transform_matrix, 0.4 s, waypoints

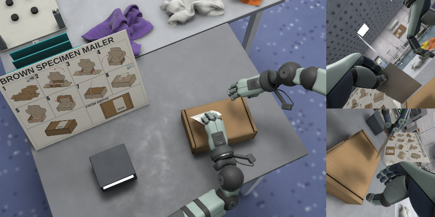R 585 -241 130, 19 -2 -98, 41 91 6, 40, tips 13 13 104, 18 65 105, 4 66 105, -10 66 102. L 556 -99 178, 76 -17 -63, -61 15 -78, 0, tips 12 -38 103, 17 -45 105, 3 -45 105, -10 -37 100. Base. Camera 225 228 1287, 36 -18 -92, -49 -87 -2
right matrix: -0.893 0.407 0.192 0.585 0.412 0.911 -0.016 -0.241 -0.181 0.065 -0.981 0.130; gripper: 0.040; thumb: 0.013 0.013 0.104; index: 0.018 0.065 0.105; middle: 0.004 0.066 0.105; ring: -0.010 0.066 0.102
left matrix: -0.224 -0.613 0.758 0.556 -0.974 0.152 -0.166 -0.099 -0.013 -0.776 -0.631 0.178; gripper: 0.000; thumb: 0.012 -0.038 0.103; index: 0.017 -0.045 0.105; middle: 0.003 -0.045 0.105; ring: -0.010 -0.037 0.100
base: 0.000 0.000 0.000

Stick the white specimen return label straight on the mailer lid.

right matrix: -0.893 0.406 0.192 0.585 0.411 0.911 -0.017 -0.240 -0.182 0.064 -0.981 0.130
left matrix: -0.252 -0.611 0.751 0.562 -0.968 0.167 -0.189 -0.174 -0.010 -0.774 -0.633 0.178; thumb: 0.017 -0.064 0.088; index: 0.016 -0.026 0.095; middle: 0.005 -0.033 0.099; ring: -0.010 -0.036 0.100
